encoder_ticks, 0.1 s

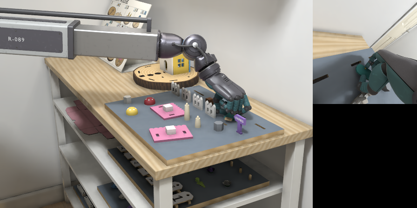R joints 30 85 213 -23 -53 40, 720 -433 20, 2 -1 -100, 49 -87 1, 8, tips 17 26 104, 18 67 105, 7 32 73, -8 29 66, -17 31 58. Torso joints 583. Base. Camera 16 -1348 505, 42 83 -36, 89 -46 -3
2387,3011,213,1791,1445,2501,8,17,26,104,18,67,105,7,32,73,-8,29,66,-17,31,58,583,0,0,2048

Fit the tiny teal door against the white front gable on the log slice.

2386,3020,212,1793,1437,2497,0,17,30,103,19,61,103,7,32,73,-8,30,65,-16,31,59,583,0,0,2048
